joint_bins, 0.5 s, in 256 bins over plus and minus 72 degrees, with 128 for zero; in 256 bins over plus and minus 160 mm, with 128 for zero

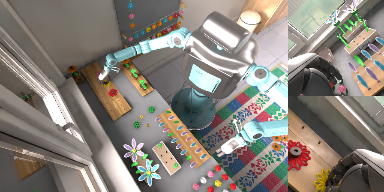R joints 19 51 11 66 53 -53 -10, 490 -634 32, 0 0 -100, 95 -30 0, 15, tips 15 30 124, 24 60 125, 7 61 125. L joints 78 81 -71 128 63 -58 39, 471 312 202, 0 0 -100, -97 25 0, 28, tips 15 -25 124, 24 -68 126, 6 -68 125. Torso joints 229. Base. Camera 880 120 1248, -35 -31 -88, -62 78 -3

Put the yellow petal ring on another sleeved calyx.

122 134 133 141 132 119 131 1 128 128 128 128 128 128 128 128 128 128 128 128 128 128 128 128 73 128 128 128 128 128 128 128 128 128 128 128 128 128
